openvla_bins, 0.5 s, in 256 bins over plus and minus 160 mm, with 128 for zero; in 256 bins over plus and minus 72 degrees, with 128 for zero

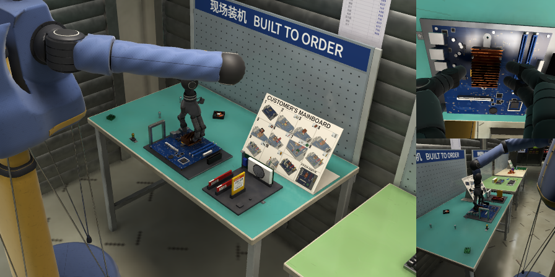R -81 -28 2328, 0 84 53, 66 40 -63, 70, tips 0 -47 176, 15 45 178, -15 46 178. Base. Camera 1309, 1 -84 -54

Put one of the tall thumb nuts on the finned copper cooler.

128 120 123 128 128 128 118 128 128 128 128 128 128 128 128 128 128 128 128
